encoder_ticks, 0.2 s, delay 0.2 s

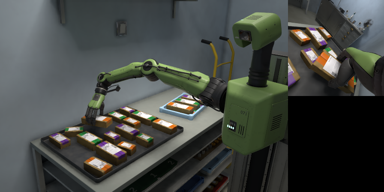R joints -50 105 40 70 75, 397 -655 857, 5 -3 -100, 80 60 3, 62, tips 15 8 124, 21 85 125, 4 85 125, -13 85 122. Torso joints 556. Base. Camera 859 501 1438, -51 -79 -34, -84 54 2
1476,3247,2506,2846,2899,62,15,8,124,21,85,125,4,85,125,-13,85,122,556,0,0,2048

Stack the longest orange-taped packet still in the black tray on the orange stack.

1478,3246,2505,2848,2898,47,16,25,123,21,74,125,4,79,125,-13,83,122,556,-56,1,2033
